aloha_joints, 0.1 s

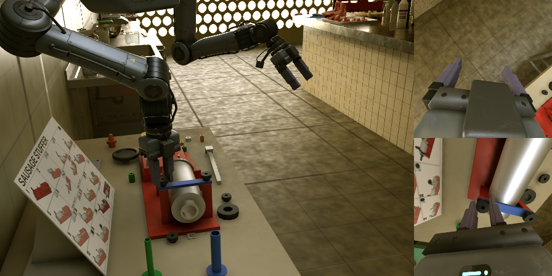R joints 42 61 -81 108 -63 -31 146, 322 -311 145, 0 0 -100, 33 95 0, 28. L joints -15 6 0 125 -2 -70 1, 466 275 288, 64 6 -77, -3 -99 -10, 94. Torso joints 667. Base. Camera 976 -1061 643, -52 77 -37, 84 55 -4
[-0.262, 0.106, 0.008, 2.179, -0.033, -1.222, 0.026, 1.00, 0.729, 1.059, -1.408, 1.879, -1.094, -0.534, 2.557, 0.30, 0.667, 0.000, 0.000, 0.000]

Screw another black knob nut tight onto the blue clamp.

[-0.262, 0.106, 0.008, 2.179, -0.034, -1.223, 0.026, 1.00, 0.728, 1.059, -1.407, 1.878, -1.095, -0.534, 2.571, 0.46, 0.667, 0.000, 0.000, 0.000]
